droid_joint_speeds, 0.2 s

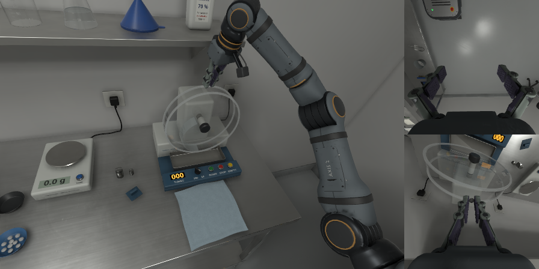R joints 19 123 58 95 -108 37, 279 -706 412, 9 -33 -94, 97 26 1, 11. L joints 4 146 110 145 -77 11, 402 335 252, 0 0 -100, 0 100 0, 106. Torso joints 656. Camera 519 -173 721, -31 -66 -68, -94 31 12

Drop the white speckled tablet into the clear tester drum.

[0.00, -0.01, -0.02, 0.00, 0.00, -0.01, 0.91, 0.01, 0.02, 0.01, 0.01, 0.00, 0.00, 0.00, 0.000]
